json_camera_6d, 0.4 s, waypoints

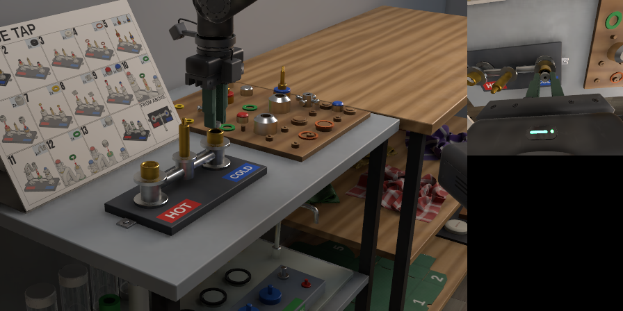R -33 -66 1255, -1 92 40, 57 -32 76, 20. Base. Camera 546, 1 -92 -40
{"arm": {"position": [-0.033, -0.066, 1.255], "rotation": [-0.823, -0.237, 0.516, 0.568, -0.324, 0.757], "gripper": 0.020}, "base": [0.000, 0.000, 0.000]}

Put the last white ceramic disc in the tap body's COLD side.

{"arm": {"position": [-0.033, -0.064, 1.256], "rotation": [-0.820, -0.233, 0.522, 0.572, -0.322, 0.755], "gripper": 0.014}, "base": [0.000, 0.000, 0.000]}
